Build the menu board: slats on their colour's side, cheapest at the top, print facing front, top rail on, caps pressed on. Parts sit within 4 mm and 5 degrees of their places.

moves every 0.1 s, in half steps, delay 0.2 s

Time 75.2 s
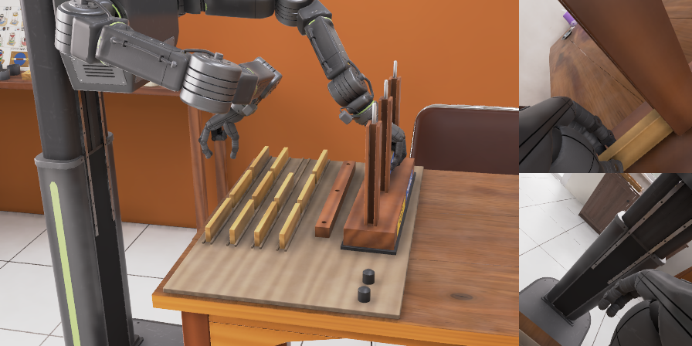C522 R472646640500600500403500526043t513512604i519567605m506568605r491534556l482532550e474586569 L568657641502600500404502526006t512473604i519454605m504454605r491464547l482465543e517573707

Rt500505500i501495500m500495500 L497498500t501493498i500504498m500504498
L497496500t501500500i500501500m500501500
Ri500495500m500495500 Lt500501500i500499500m500499500
Ri500499500m500499500 Lt500501500i499498500m500498500
Rt500507499i499497499m500497499r500500499l501501499 Lt500501500i499497500m500497500
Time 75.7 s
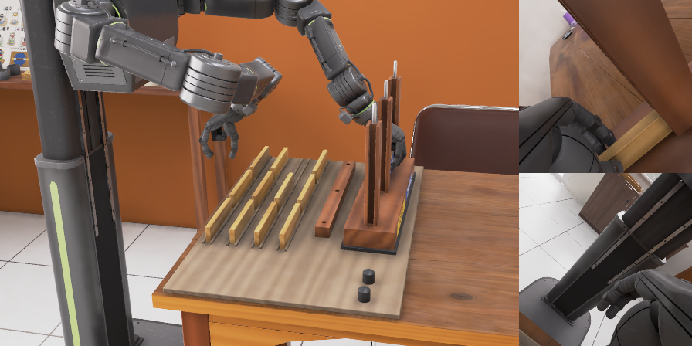C522 R472646640500600500403499526037t513515604i520564605m506564605r491534556l482532550e474586569 L568657641502600500404502526008t512474604i520454605m504454605r491464547l482465543e517573707

Rt499500500i500499500m499500500r501500500l501500500 L497492500t500502500i500497500m500497500
Rt500505500i500496500m500497500r500500499l500500499 L496468502500502500500t500508500i500489500m500490500r500501503l500501503e500474506
Rt500499501i500500501m500499501r500500501l500500501 L490442505500508500500t500509500i501489500m500489500
Rt500505500i500499500m500498500r499500500l500501500 L472438513500520500500t500505500m501491500r500502506l501502505
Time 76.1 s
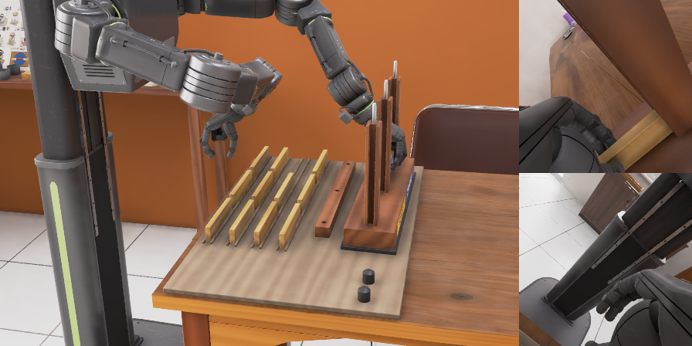C522 R472646640500600500403499526029t513519604i520561605m505561604r492534555l482533550e474586569 L568656641502600500404502526013t512475604i519451605m504450605r491464547l482465543e517573707

Rt500498500i500501500m500501500l500500501 L453450525501534501500t500501500r500500503l500500503
Rm500501500 L441464536501546501500r500500503l500500503e493478583
L439472545501550501500
Rr501500500 L439478553500552500500r500500502
